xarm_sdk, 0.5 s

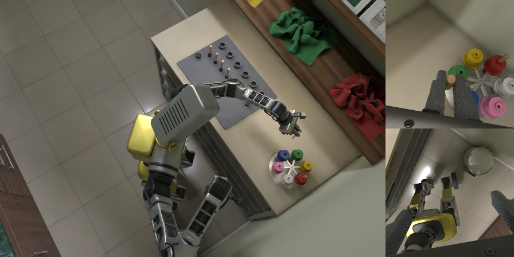R 280 -189 473, 0 0 -100, 0 -100 0, 110. L 618 231 251, 69 -13 -71, -19 -98 -1, 12. Base. Camera 218 -345 1666, -7 32 -95, 97 24 1
right.set_servo_cartesian([280.4, -188.8, 473.4, 180.0, 0.0, 0.0])
right.set_gripper_position(850)
left.set_servo_cartesian([617.7, 231.5, 250.8, -179.5, -44.8, -11.3])
left.set_gripper_position(93)
base.move(0.0, 0.0, 0.0)

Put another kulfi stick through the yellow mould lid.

right.set_servo_cartesian([280.1, -189.2, 473.1, 180.0, 0.0, 0.0])
left.set_servo_cartesian([688.6, 169.2, 250.7, -179.9, -45.2, -10.4])
left.set_gripper_position(1)
